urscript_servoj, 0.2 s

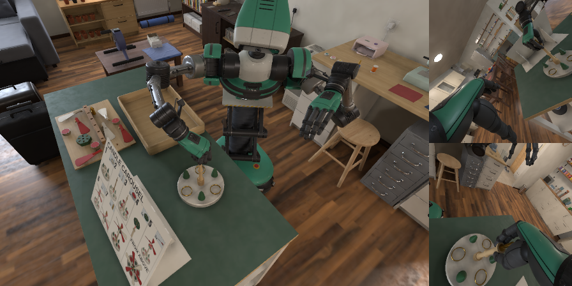R joints 122 46 -97 68 130 -80 -58, 607 -216 189, 0 -1 -100, 17 99 -1, 6, tips 15 34 124, 24 56 125, 6 54 125, -10 40 63, -21 39 57. L joints 78 38 -20 114 63 -90 1, 557 149 309, 42 -6 -90, -65 67 -35, 96, tips 15 12 123, 21 -106 124, 4 -106 125, -13 -107 122, -28 -104 102. Torso joints 154. Base. Camera 1109 -154 834, -67 -2 -74, -5 100 2
servoj([2.1293, 0.8091, -1.6971, 1.1890, 2.2697, -1.4024, -1.0207]) # right
rq_move(238) # right
set_thumb([0.015, 0.034, 0.124]) # right
set_index([0.024, 0.056, 0.125]) # right
set_middle([0.006, 0.054, 0.125]) # right
set_ring([-0.010, 0.040, 0.063]) # right
set_little([-0.021, 0.039, 0.057]) # right
servoj([1.3627, 0.6667, -0.3516, 1.9975, 1.1043, -1.5736, 0.0093]) # left
rq_move(0) # left
set_thumb([0.015, 0.012, 0.123]) # left
set_index([0.021, -0.106, 0.124]) # left
set_middle([0.004, -0.106, 0.125]) # left
set_ring([-0.013, -0.107, 0.122]) # left
set_little([-0.028, -0.104, 0.102]) # left
set_torso([0.154])
set_base([0.000, 0.000, 0.0000])

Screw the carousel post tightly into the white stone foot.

servoj([2.2420, 0.9409, -1.8034, 1.4606, 2.0853, -1.1367, -0.4993]) # right
rq_move(255) # right
set_thumb([0.016, 0.046, 0.120]) # right
set_index([0.022, 0.048, 0.122]) # right
set_middle([0.005, 0.047, 0.122]) # right
set_ring([-0.010, 0.040, 0.060]) # right
set_little([-0.020, 0.040, 0.055]) # right
servoj([1.3649, 0.6662, -0.3515, 1.9963, 1.1046, -1.5745, 0.0090]) # left
set_base([0.000, 0.000, 0.0003])
